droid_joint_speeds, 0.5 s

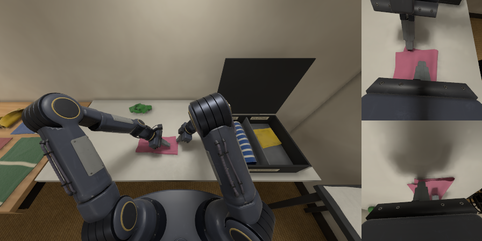R joints -45 58 -44 101 67 51 54, 463 17 26, 0 50 -87, -100 0 0, 0. L joints 12 40 9 112 26 33 -117, 424 80 34, 0 -64 -77, -100 0 1, 0. Torso joints 495. Base. Head 0 49. Camera 51 1 686, 66 0 -75, 0 -100 0

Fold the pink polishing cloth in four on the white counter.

[0.03, 0.04, 0.04, 0.00, 0.04, -0.03, -0.05, 1.00, 0.02, 0.08, 0.03, 0.01, 0.01, -0.09, -0.04, 1.00, 0.000, 0.000, 0.000, 0.000, 0.00, 0.00]
